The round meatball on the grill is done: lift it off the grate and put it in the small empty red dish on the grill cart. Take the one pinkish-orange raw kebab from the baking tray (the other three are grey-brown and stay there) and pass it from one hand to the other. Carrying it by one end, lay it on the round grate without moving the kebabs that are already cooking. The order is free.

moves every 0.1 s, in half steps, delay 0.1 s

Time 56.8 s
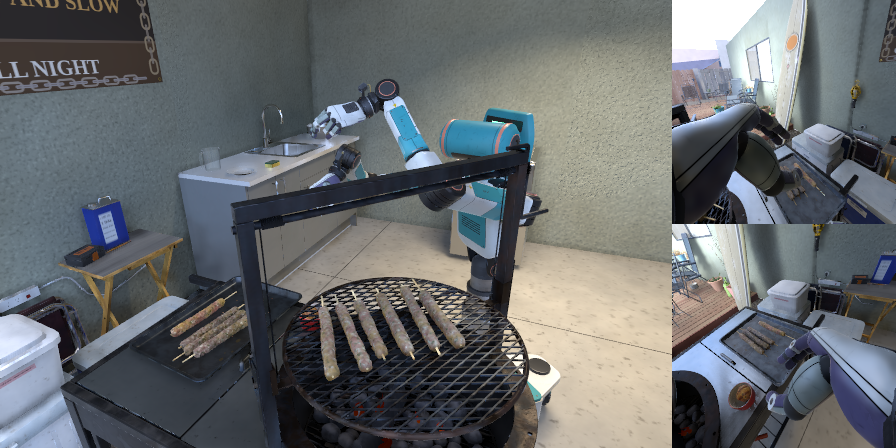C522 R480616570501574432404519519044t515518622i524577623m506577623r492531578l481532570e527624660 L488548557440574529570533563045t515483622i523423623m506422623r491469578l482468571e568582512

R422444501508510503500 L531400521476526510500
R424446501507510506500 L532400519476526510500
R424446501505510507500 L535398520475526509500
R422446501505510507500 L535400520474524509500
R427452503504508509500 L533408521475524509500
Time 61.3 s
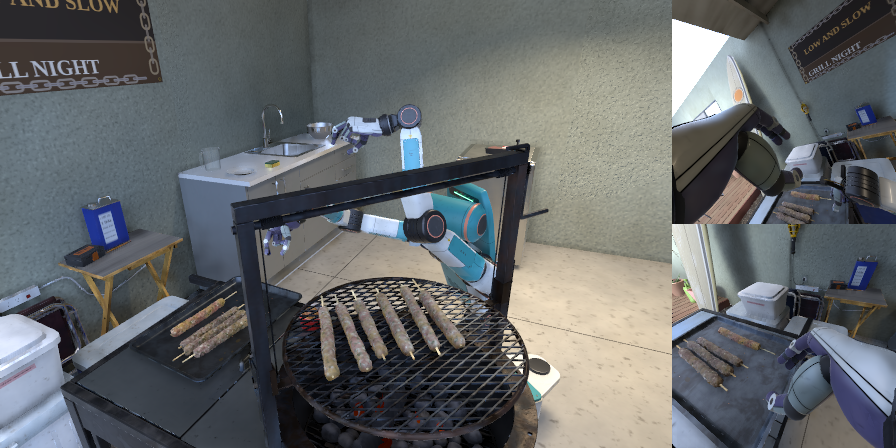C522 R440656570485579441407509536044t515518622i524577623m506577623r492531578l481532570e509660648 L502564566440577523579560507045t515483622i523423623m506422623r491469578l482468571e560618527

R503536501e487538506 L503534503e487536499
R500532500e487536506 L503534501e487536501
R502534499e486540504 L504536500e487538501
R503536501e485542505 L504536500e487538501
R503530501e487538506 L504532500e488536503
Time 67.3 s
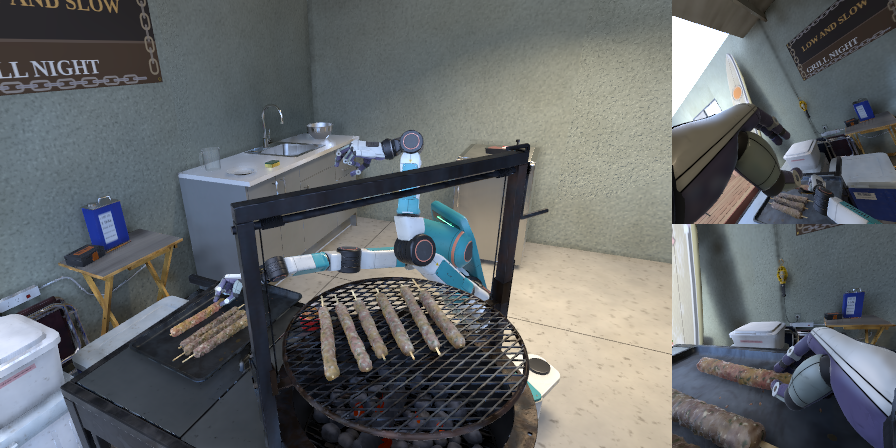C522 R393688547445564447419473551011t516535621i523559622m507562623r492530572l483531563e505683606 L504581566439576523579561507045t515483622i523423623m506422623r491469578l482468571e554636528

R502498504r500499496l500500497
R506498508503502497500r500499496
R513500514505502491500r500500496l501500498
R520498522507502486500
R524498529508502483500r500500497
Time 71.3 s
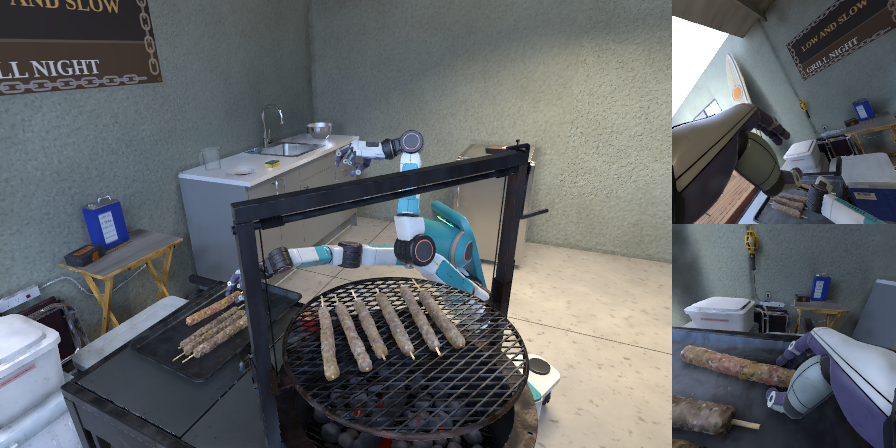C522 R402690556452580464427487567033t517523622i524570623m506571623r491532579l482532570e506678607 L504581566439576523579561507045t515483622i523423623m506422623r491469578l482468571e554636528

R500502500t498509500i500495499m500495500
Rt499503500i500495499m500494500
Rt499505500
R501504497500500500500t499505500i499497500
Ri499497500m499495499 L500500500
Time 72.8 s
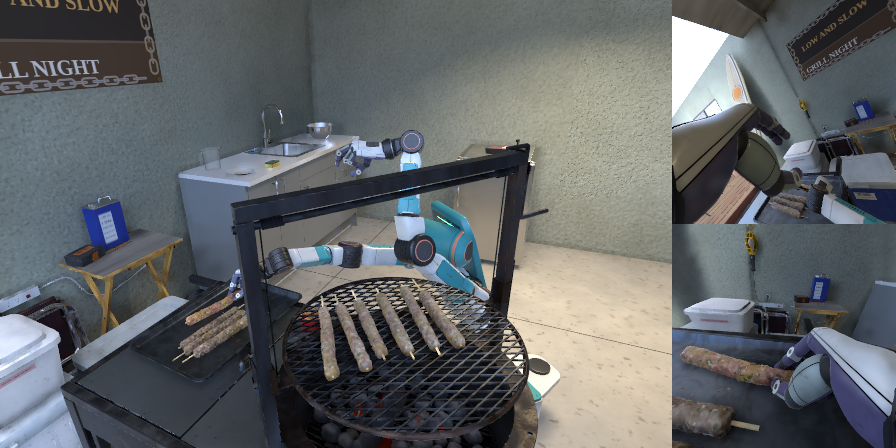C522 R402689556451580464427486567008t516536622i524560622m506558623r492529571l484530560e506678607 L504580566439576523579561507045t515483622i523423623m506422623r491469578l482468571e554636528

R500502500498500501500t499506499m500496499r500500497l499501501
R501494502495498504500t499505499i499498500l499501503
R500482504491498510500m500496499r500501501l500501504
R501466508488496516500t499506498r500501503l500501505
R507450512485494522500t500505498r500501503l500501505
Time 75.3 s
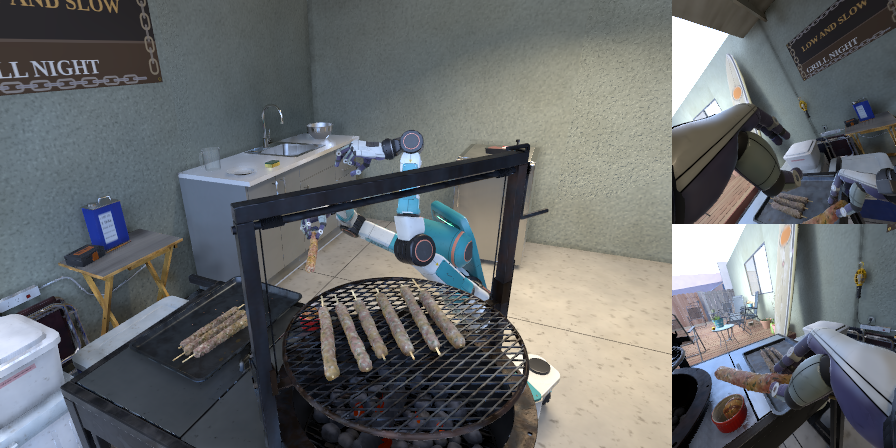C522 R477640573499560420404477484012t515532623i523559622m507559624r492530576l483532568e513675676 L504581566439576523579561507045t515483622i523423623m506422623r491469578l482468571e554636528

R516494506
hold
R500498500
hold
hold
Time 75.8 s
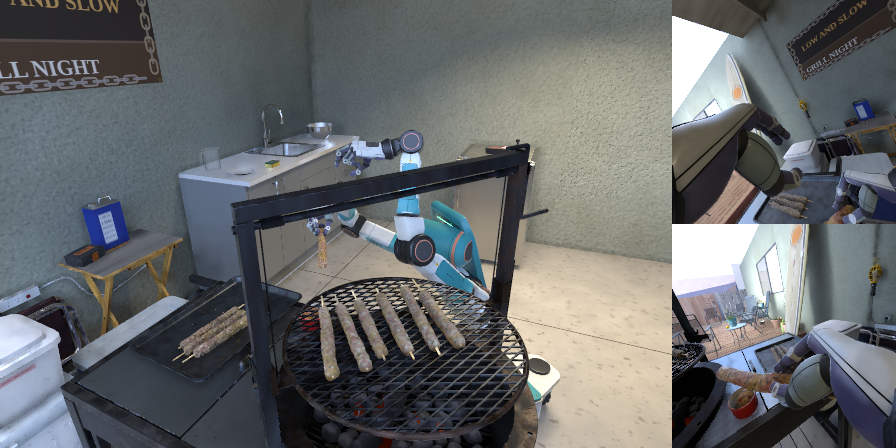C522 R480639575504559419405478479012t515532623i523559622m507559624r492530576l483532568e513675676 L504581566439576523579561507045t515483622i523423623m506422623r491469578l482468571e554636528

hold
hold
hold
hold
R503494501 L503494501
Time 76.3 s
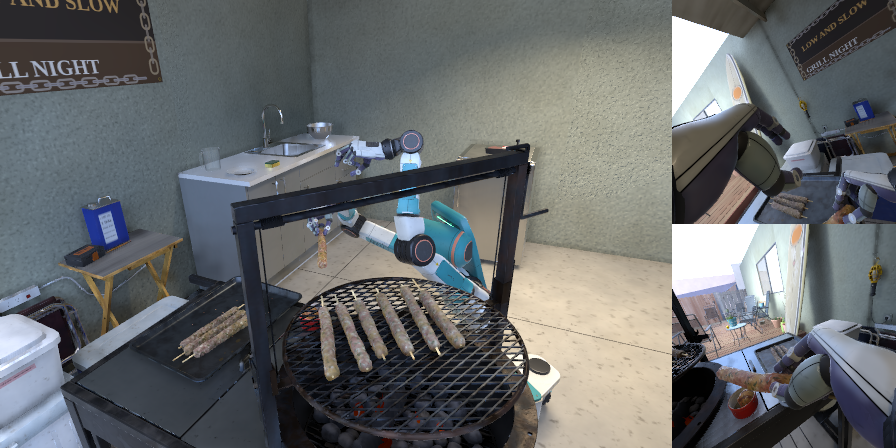C522 R480638575504559419405478479012t515532623i523559622m507559624r492530576l483532568e513675676 L504581566439576523579561507045t515483622i523423623m506422623r491469578l482468571e554636528

R504484500e501492497 L505486502e504490505
R504474500498498501500e502486495 L508476503501500502500e505482507
R505466502e505478496 L510468502e507474506
R503464501498500501500e507472495 L504464500e510468507
R504458500e508464494 L504458500e514462507
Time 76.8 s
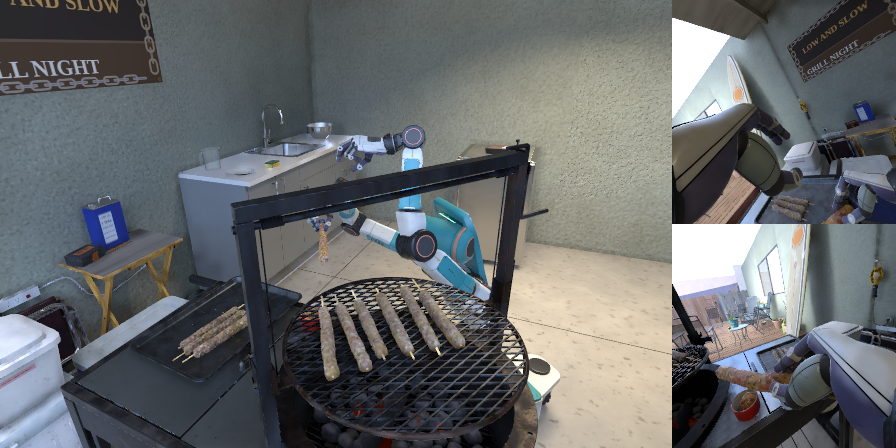C522 R481632575504558419405477478012t515532623i523559622m507559624r492530576l483532568e514670675 L505575567439576523579561507045t515483622i523423623m506422623r491469578l482468571e556630530

R504450500e509460492 L504450500498500501500e517456510
R503444501e509454490 L503446501e521450513
R503448501e509454492 L503448503e520452511
R503456501e511458495 L503456501e513460505
R500456500e512458497 L499458498e511460506
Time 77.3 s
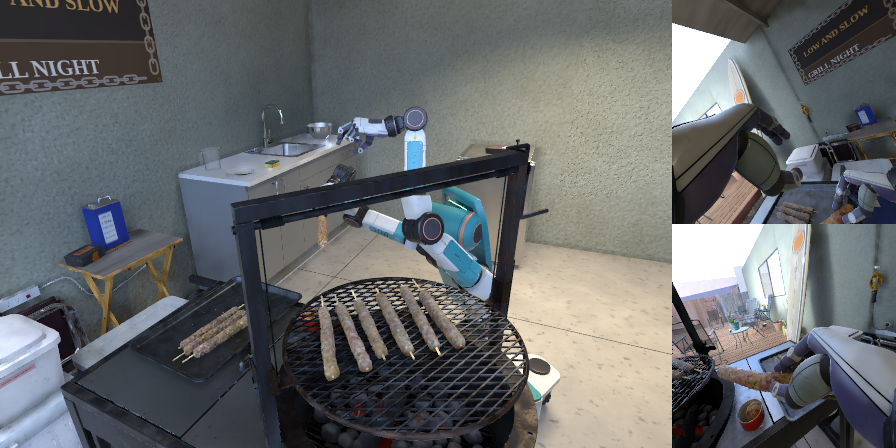C522 R482620575504558419405477479012t515532623i523559622m507559624r492530576l483531568e516660673 L506562567439576522578562506045t515483622i523423623m506422623r491469578l482468571e561619533

R500456500e512456497 L502456499e513460505
R503456501e512458497 L504454500501500502500e513460505
R500460500e510460498 L502458499e511462504
R500458500e512460497 L500460500e511460506
R503458501e510460498 L501458502e511460506
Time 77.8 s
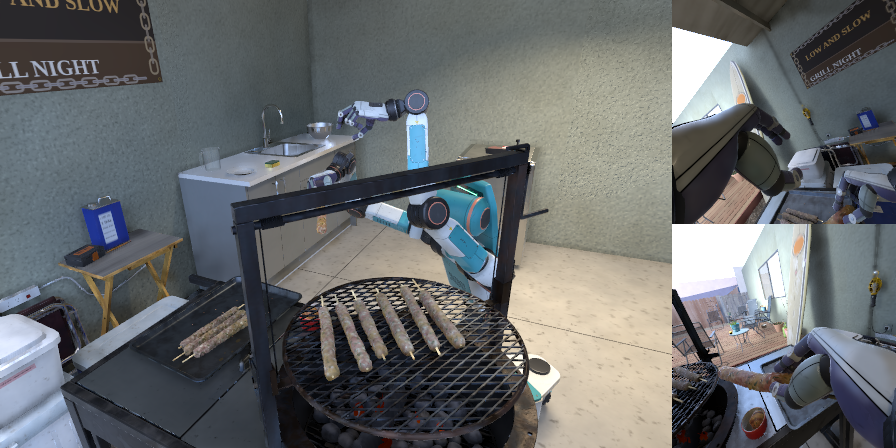C522 R482608575504558419405477479012t515532623i523559622m507559624r492530576l483531568e519649672 L506551567438575523578562507045t515483622i523423623m506422623r491469578l482468571e564608534

R503456501e512458497 L503456501e514458507
R500458500e510458498 L500460500e514460507
R500464500e509464496 L499464498e511464504
R502462499e510464498 L500464500e509464505
R502460499e510462498 L503462501e509462505
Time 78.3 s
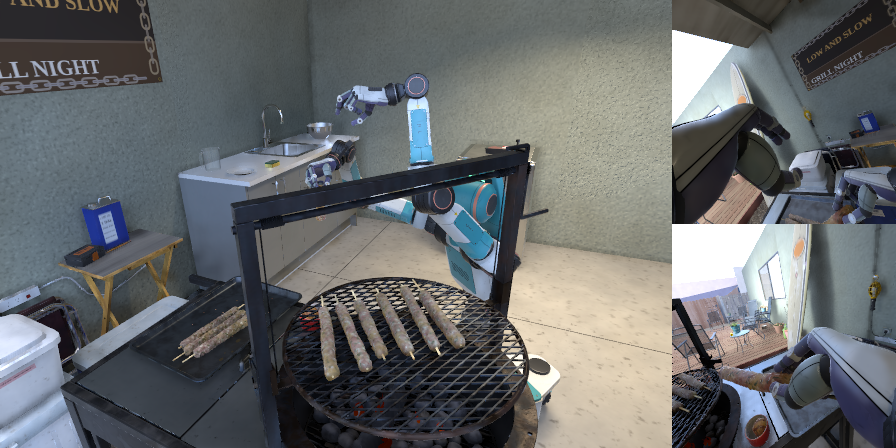C522 R482598575504558419405477479012t515532623i523559622m507559624r492530576l483531568e522638671 L506540567438575523578562507045t515483622i523423623m506422623r491469578l482468571e568597536

R503460501e510462498 L503460501e511462504
R501458502e509460496 L500458500e512458508
R500460500e509460496 L500460500e511460506
R500462500e510460498 L500462500e509462505
R500460500e509460496 L499462498e511460506
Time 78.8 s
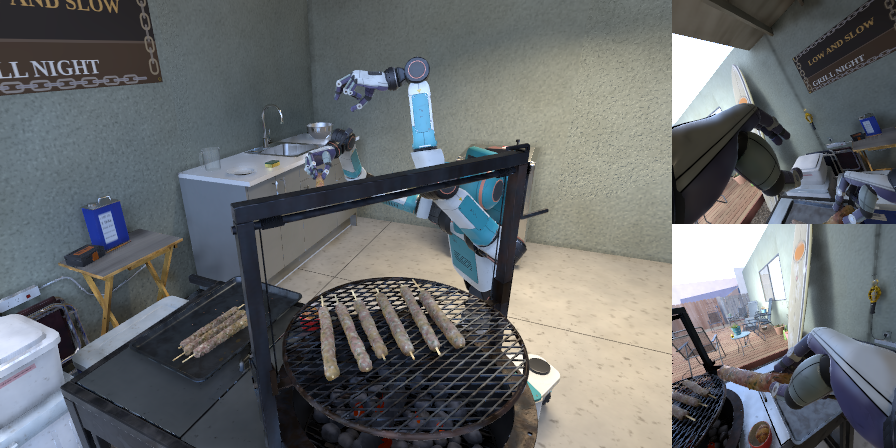C522 R482587575504558419405477479012t515532623i523559622m507559624r492530576l483531568e525627670 L506529567438575523578562507045t515483622i523423623m506422623r491469578l482468571e571586537

R500464500e507464497 L500464500e509464505
R500464500e507464497 L503462501500500500500e509462505
R500460500e507460497 L500460500e509460505
R501456502e509456496 L500458500e511458506
R500456500e509456496 L499458498e512456508
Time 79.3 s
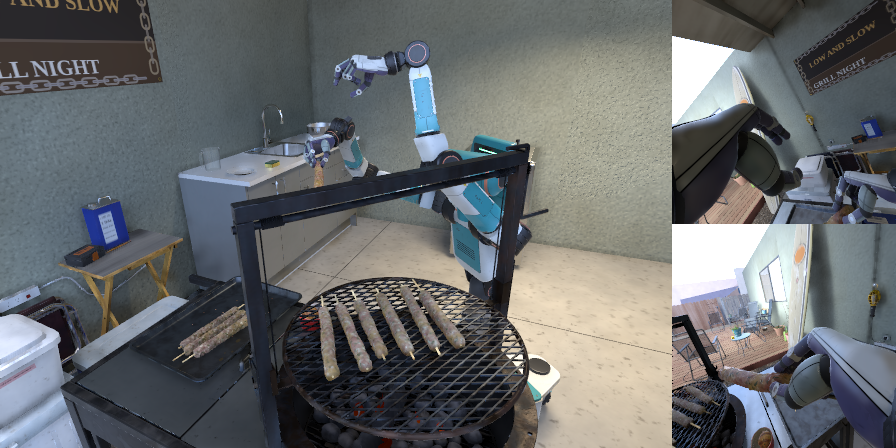C522 R481577575504558419405477479012t515532623i523559622m507559624r492530576l483531568e527616670 L506519567438576523578562507045t515483622i523423623m506422623r491469578l482468571e574575539

R500462500e507460497 L500462500e509460505
R500462500e507462495 L500462500e509460505
R500464500e507462495 L499462498e509462505
R500462500e507462495 L499462498e510460507
R500464500e507464495 L500466500e507464506
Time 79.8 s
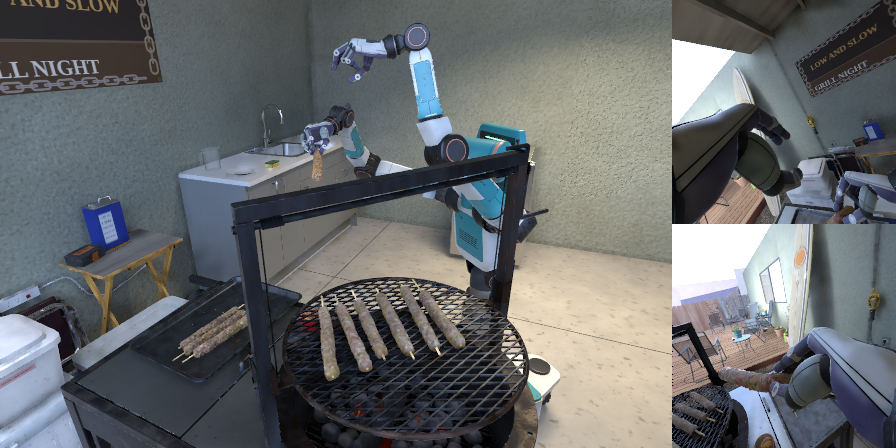C522 R481566575504558419405477479012t515532623i523559622m507559624r492530576l483531568e529605669 L505508567439576523578562507045t515483622i523423623m506422623r491469578l482468571e577564541

R500468500e505466496 L500468500e504466505
R500474500e504470500 L497474499e498472501
R500480500499500498500e505474502 L499480498e492482497
R498488501e502486499 L499490498501500497500e493490499
R498496501
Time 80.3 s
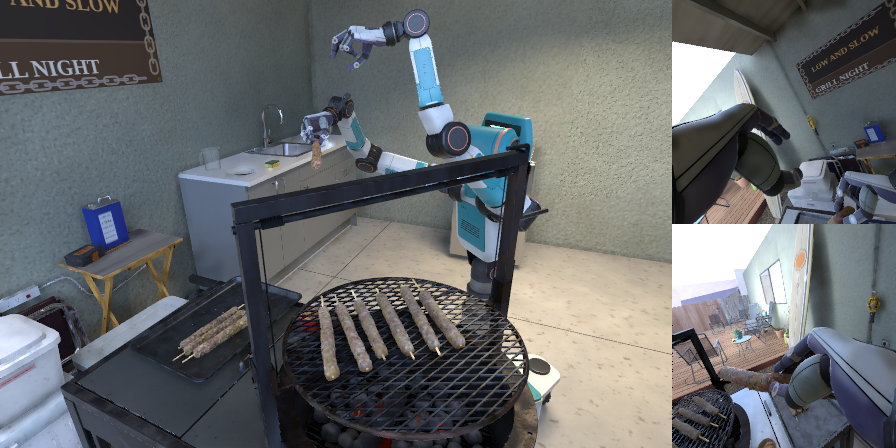C522 R481559574504558419405478479012t515532623i523559622m507559624r492530576l483531568e531597668 L504501566439576523578562507045t515483622i523423623m506422623r491469578l482468571e577557541

L501498502500500500500
hold
L503496501
hold
hold
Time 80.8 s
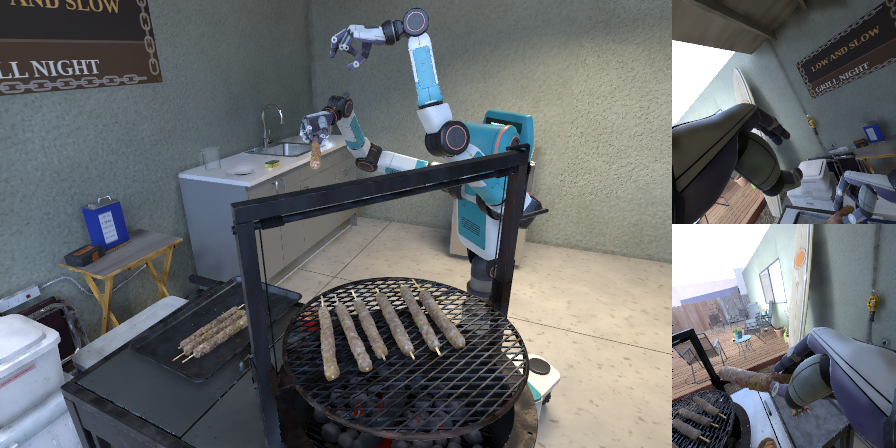C522 R480559575505558419405478479012t515532623i523559622m507559624r492530576l483531568e531597668 L504501566439576523579561507045t515483622i523423623m506422623r491469578l482468571e577556541

L503498501
hold
hold
R502498499
L501502497m500501500
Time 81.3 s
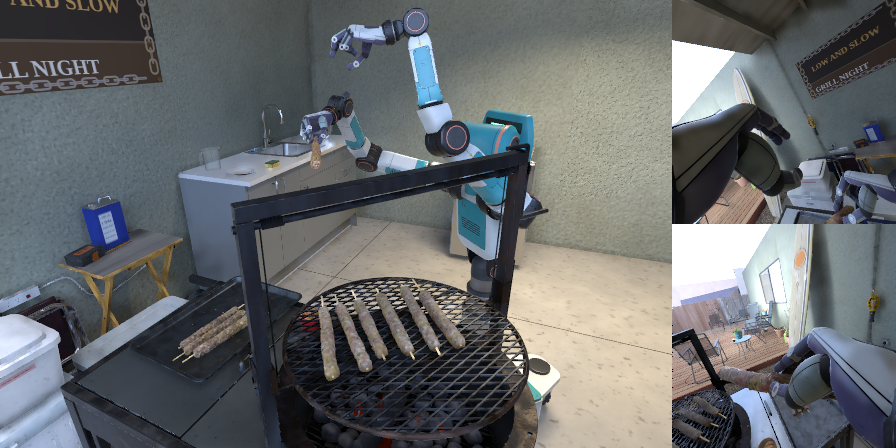C522 R480558574505558419405478479012t515532623i523559622m507559624r492530576l483531568e531596668 L504501566439576523579561507045t515483622i523423623m506422623r491469578l482468571e577556541

L498518490505504498500
L493540479514506496500e471542454
L483562466518510492500e466558432
L477574458519512489500e469564429
L476580456520512485500e479562426
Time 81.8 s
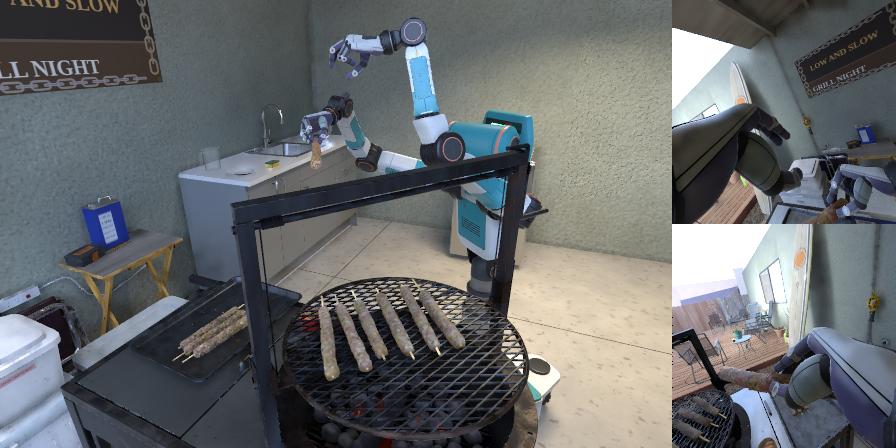C522 R480559574505558419405478479012t515532623i523559622m507559624r492530576l483531568e530597668 L502509563443576532581558509045t515483622i523423623m506423623r491469578l482468571e571565533

L472584456518510481500e489558430
L468584451519510479500e495552439
L465584450518510477500e492550458
L465582450516508476500e492544471
L463580451514508477500
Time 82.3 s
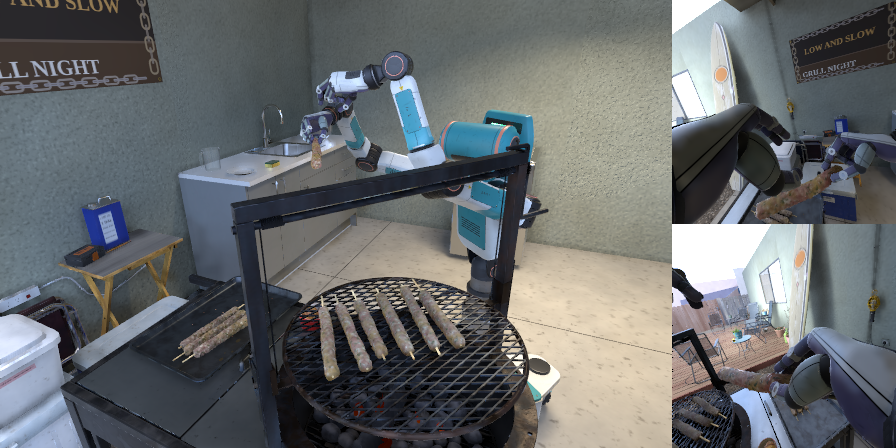C522 R480559574505558419405478479012t515532623i523559622m507559624r492530576l483531568e531597668 L494532550460577550591541509045t515483622i523423623m506423623r491469578l482468571e567581516

L465574454512506477500
L468568457510504478500
L474552466507504482500
L481538476504502485500
L491520489
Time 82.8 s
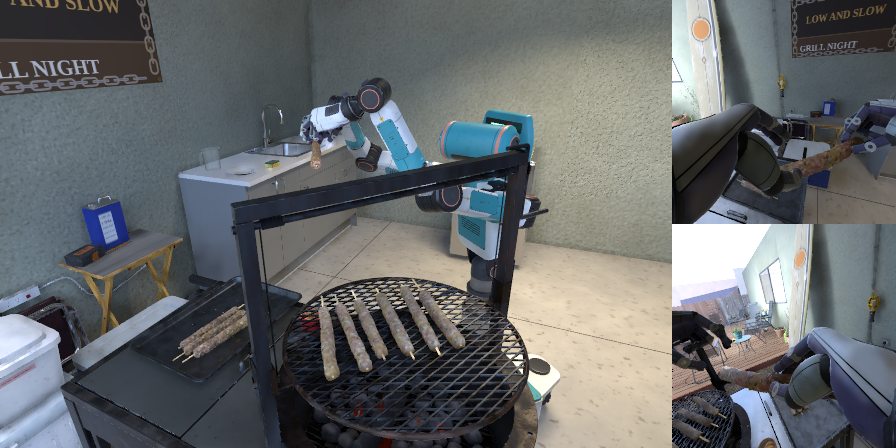C522 R480559574505558419405478479012t515532623i523559622m507559624r492530576l483531568e531596668 L485552539479577560598521508045t515483622i523423623m506423623r491469578l482468571e566588512

L498506496499500498500
L502498499500500500500
hold
hold
hold
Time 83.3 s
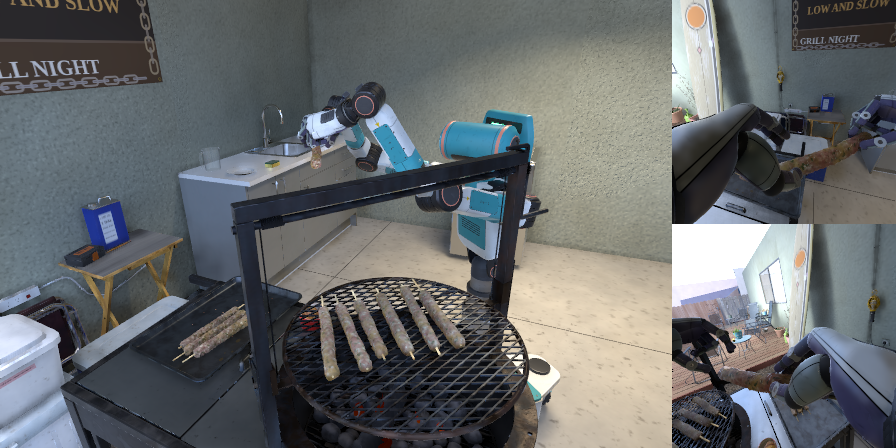C522 R480558574505558419405478479012t515532623i523559622m507559624r492530576l483531568e531596668 L484554537482577561598517507045t515483622i523423623m506423623r491469578l482468571e566588512

L500520509
L498540516
L495548518500498500500
L496540517
L498530516
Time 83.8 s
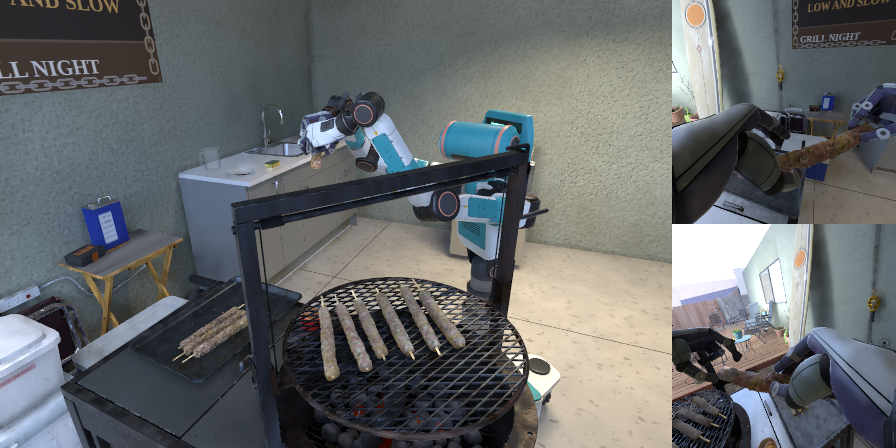C522 R480559574505558419405478479012t515532623i523559622m507559624r492530576l483531568e531596668 L483561540481577561598517508045t515483622i523423623m506423623r491469578l482468571e564596511

L499524512e501520488
L501514506
hold
L504496500
Lt500499500i500505500m500502500
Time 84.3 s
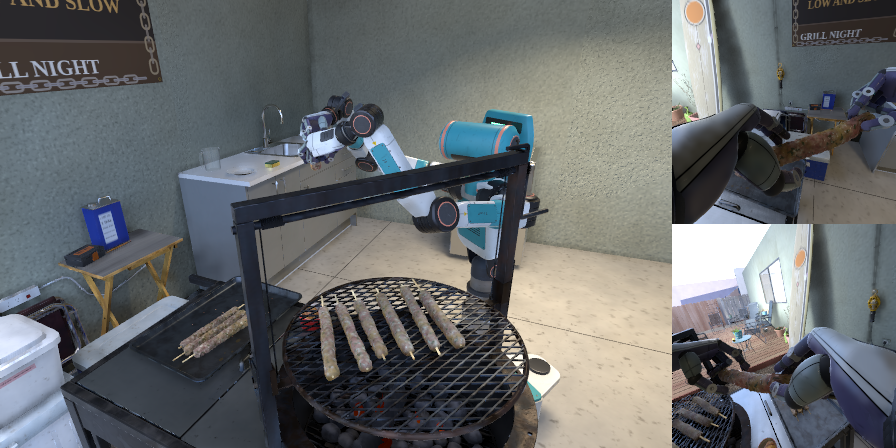C522 R480559574505558419405478479012t515532623i523559622m507559624r492530576l483532568e531596668 L483567542481577561598517508045t515483622i523423623m506423623r491469578l482468571e564601509

Lt500495500i500508500m500506500
Lt500492500i500510500m500509500
Lt500489500i500511500m500510500
Lt500489500m500510500
Lt500489500i500507499m500505500
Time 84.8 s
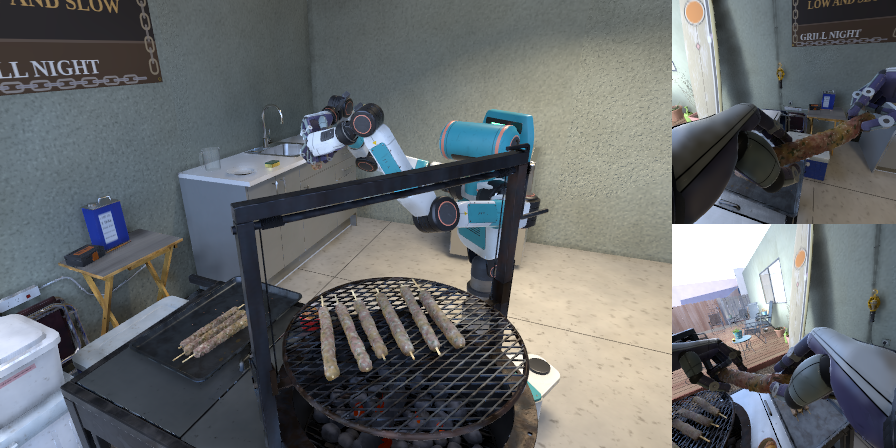C522 R480558574505558419405478479012t515532623i523559622m507559624r492530576l483532568e531596668 L483567542481577561598517508024t515474622i524435623m506434623r491469578l482468571e564601509

Lt500495499m500506499
Lt500493499m500505499
Lt501489496i499506499m500506498r500500499l501500500
Lt503473488i498514496m499513494r500501496l501500497
R502498499500500500500 Lt505461479i497521493m499520490l502501496
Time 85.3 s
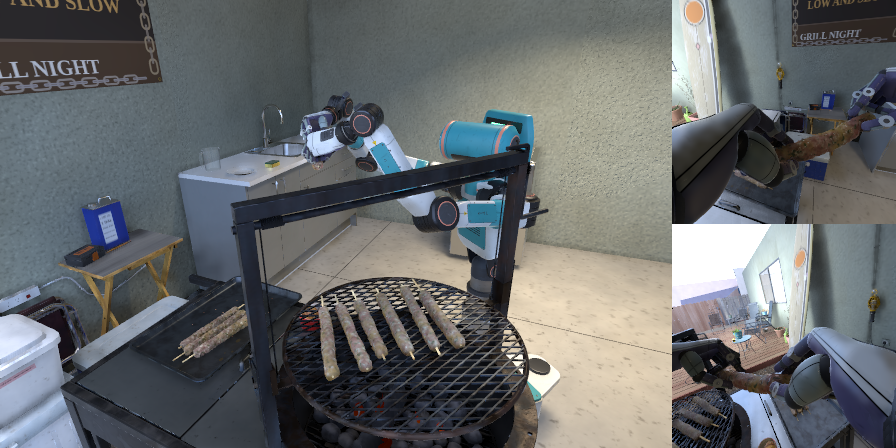C522 R480558574505558419405478479012t515532623i523559622m507559624r492530576l483532568e531596668 L483567542481577561598517508013t515468622i524439623m506439623r491469578l482468570e564601509

Rt500502498i500503500m500501499r499501500l499501502 Lt504467482i497518493m499517491r500501496l502501496
Rt500496499i501508501m500507500r499501501 Lt503472486i496516495m500514494r500501496l502501496
R501498502t500493499i500511501m499511499l499501502 Lt503478490i496512496m501510496r500501496l501501496
Ri500508500m499510499 Lt502484494i498508497m501507498r500501496l501501496
Rt500495500 Lt502487496i499506498m500506498r500501496l501500496
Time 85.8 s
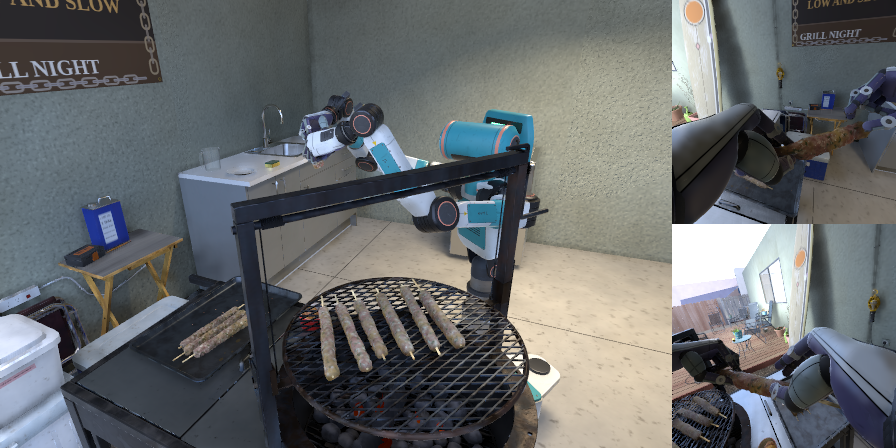C522 R480558574505558419405478479022t515529622i524567623m507565623r491531578l482532569e531596668 L483567542481577561598517508003t515462621i524444621m505444622r492470573l483470564e564601509

Rm500502500 Lt502489497i499504499m500505499r500501496
Lt501492498i499502499m500503499r500501496l500500498
R501498502i500501500 Lt501495499i499500500m500501500r500500497l500499501
R501488513t500498500i500502500m500502500 Li500501500r500499502l500499505
R500474526i500502500 Lr499498505l500499507
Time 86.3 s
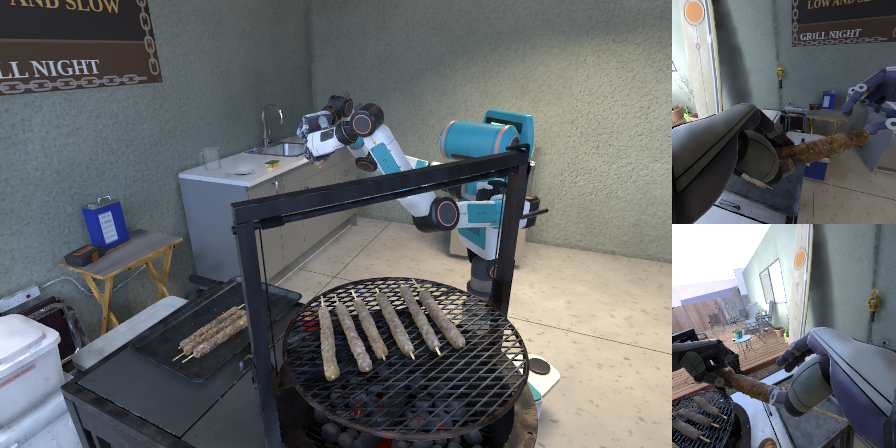C522 R480558574505558419405478479032t515524622i524571623m506571623r491532578l482532570e531596668 L483567542481577561598517508010t514468623i524443622m506442623r492471568l483470559e564601509

R499466542 Lr499499505l500499507
R498464555 Lr500499503l500499505
R498466571 Lr500500502l500499504
R498466581
R497472582
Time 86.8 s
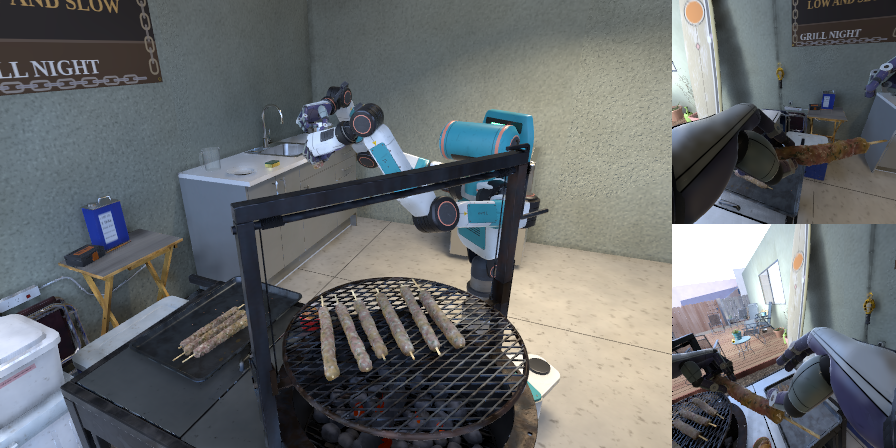C522 R480550587505558419405478479035t515522622i524573623m506573623r491532578l482532570e533593672 L483567542481577561598517508011t514468623i524443622m506441624r492469575l483469567e564601509

R498478575
R498484560
R498488545
R500494524
hold
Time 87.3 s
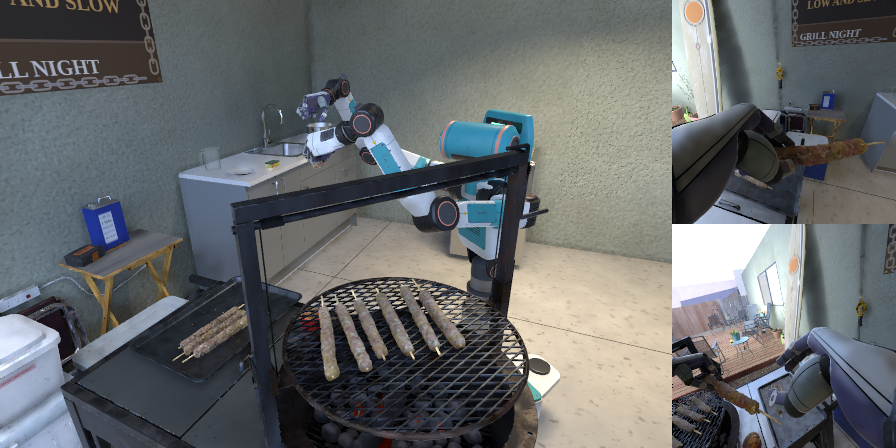C522 R478545605505558419405478479035t515522622i524573623m506573623r491532578l482532570e536591679 L483567542481577561598517508011t514468623i524443622m506441624r492469576l482468568e564601509

hold
R502498499
hold
hold
hold
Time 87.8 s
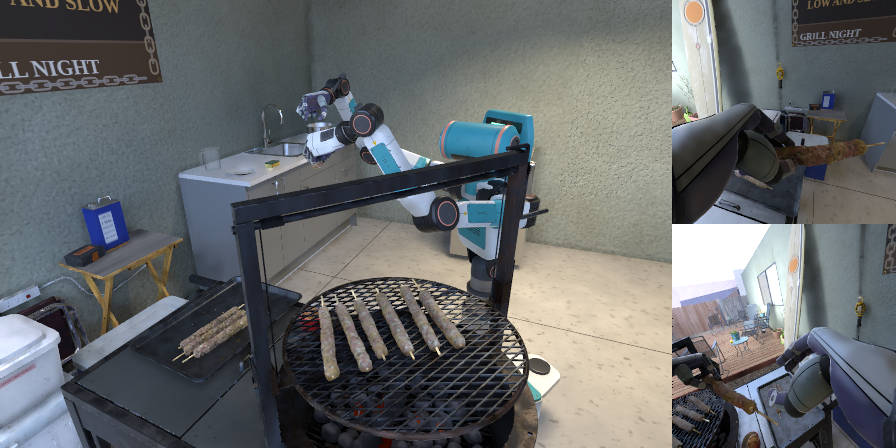C522 R478545606505558419405478479035t515522622i524573623m506573623r491532578l482532570e536591679 L483567542481577561598517508011t514468623i524443622m506441624r492469576l482468568e564601509

hold
hold
R503494501 L502492499
R503484501e502486499 L503482501e501486506
R504470500e504474498 L503470501e501474508
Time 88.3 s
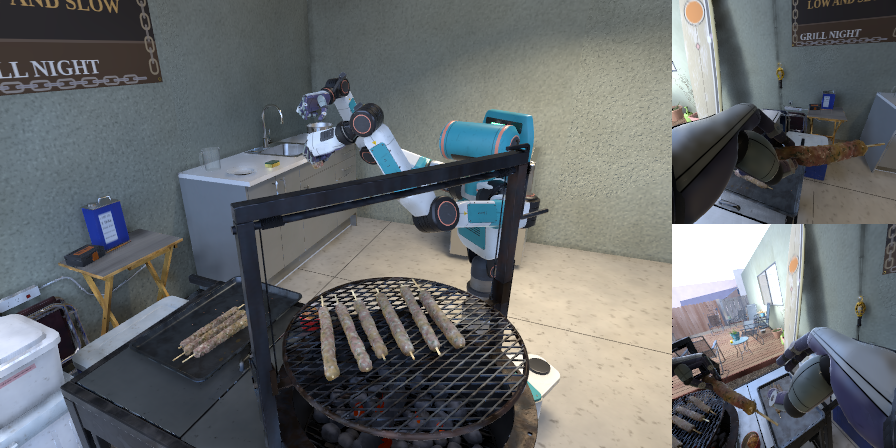C522 R478544606505558419405478479035t515522622i524573623m506573623r491532578l482532570e536591679 L483567542481577561598517508011t514468623i524443622m506441624r492469576l482468568e564601509

R507460501501500502500e505464498 L505460502e504464509
R505456502e505458496 L505454502e505456511
R500448500e506450493 L500448500e506446513
R499448498e505448491 L499446498e505444511
R502450499e504452494 L503448497501500502500e506448508
